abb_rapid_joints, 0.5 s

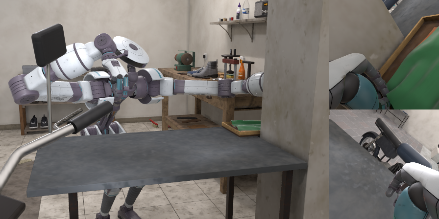R joints 152 72 -75 118 -99 97 -126, 672 -365 1035, 0 -1 -100, 98 -18 0, 36, tips 23 19 141, 23 97 142, 9 54 93. L joints 128 51 -69 60 102 -71 -44, 963 452 847, 8 1 -100, -67 74 -5, 1, tips 23 -51 149, 29 -71 152, 6 -74 152. Torso joints 174. Base. Camera 1997 -1156 1297, -77 60 -20, 62 79 0
T_ROB_R: MoveAbsJ [152.3,71.7,-75.3,118.4,-99.3,96.7,-126.2], vmax, fine, tool0;
T_ROB_R: g_MoveTo 35.6;
T_ROB_R: Set_thumb [22.7,19.5,141.0];
T_ROB_R: Set_index [23.2,96.5,142.5];
T_ROB_R: Set_middle [8.5,54.4,92.9];
T_ROB_L: MoveAbsJ [127.5,51.3,-69.2,59.8,102.3,-71.5,-43.6], vmax, fine, tool0;
T_ROB_L: g_MoveTo 1.3;
T_ROB_L: Set_thumb [22.5,-51.1,149.2];
T_ROB_L: Set_index [29.4,-71.2,152.0];
T_ROB_L: Set_middle [5.8,-74.3,152.4];
Set_torso [174.5];
Set_base [0.0,0.0,0.0];

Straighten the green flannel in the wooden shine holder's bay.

T_ROB_R: g_MoveTo 35.9;
T_ROB_R: Set_thumb [22.6,19.4,141.0];
T_ROB_R: Set_middle [8.5,54.7,92.8];
T_ROB_L: MoveAbsJ [127.9,51.2,-69.0,59.5,102.1,-72.0,-43.5], vmax, fine, tool0;
T_ROB_L: g_MoveTo 33.7;
T_ROB_L: Set_thumb [21.7,-29.8,153.0];
T_ROB_L: Set_index [29.4,-86.1,155.0];
T_ROB_L: Set_middle [5.8,-86.5,154.5];
